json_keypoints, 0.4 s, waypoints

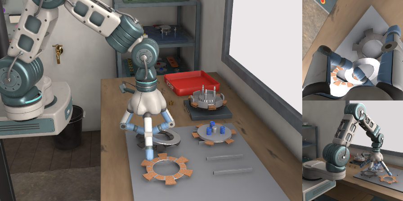R 431 -237 66, 0 0 -100, 100 -5 0, 11, tips 0 -14 126, 119 0 143, 0 16 129, -126 0 137. Base. Camera 355 -1121 582, 9 91 -41, 99 -11 -2
{"arm": {"points": [431.1, -237.5, 185.7, 415.3, -236.3, 65.7, 446.2, -237.9, 65.6], "thumb": [0.0, -13.8, 125.8], "index": [119.2, 0.0, 142.5], "middle": [0.0, 16.2, 128.8], "ring": [-125.5, 0.0, 136.7]}, "base": [0.0, 0.0, 0.000]}

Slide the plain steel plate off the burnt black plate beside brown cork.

{"arm": {"points": [432.2, -322.8, 183.4, 422.9, -327.2, 63.4, 441.3, -319.3, 63.4], "thumb": [0.0, -13.7, 125.8], "index": [118.7, 0.0, 142.9], "middle": [0.0, 12.7, 125.2], "ring": [-125.6, 0.0, 136.9]}, "base": [0.1, 0.0, 0.000]}
